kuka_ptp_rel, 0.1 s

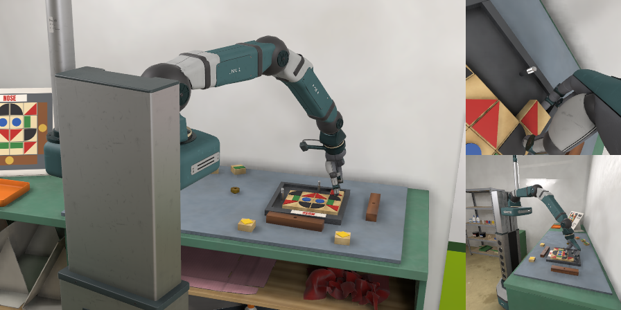R joints 14 79 57 23 -35, 712 -165 49, -23 -30 -93, 92 24 -31, 29, tips 14 18 124, 15 78 125, 6 45 63. Torso joints 810. Base. Camera -1081 -833 821, 82 47 -33, 51 -86 2

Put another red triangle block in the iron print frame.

PTP_REL {A1 -0.03, A2 0.23, A3 -0.51, A4 0.28, A5 0.03}
GRIP(27.3)
